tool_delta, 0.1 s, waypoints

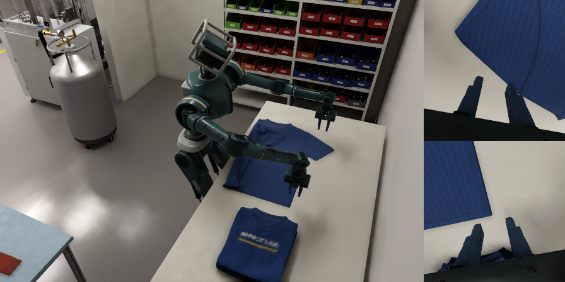R 361 1255 1144, -1 100 0, 91 1 -42, 35. L 621 1253 1648, 0 100 -1, -91 0 41, 35. Base. Camera 2156, -2 63 78, 100 3 0

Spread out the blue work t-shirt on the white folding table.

R500500500500500500500 L500501499502500500500 B511500500
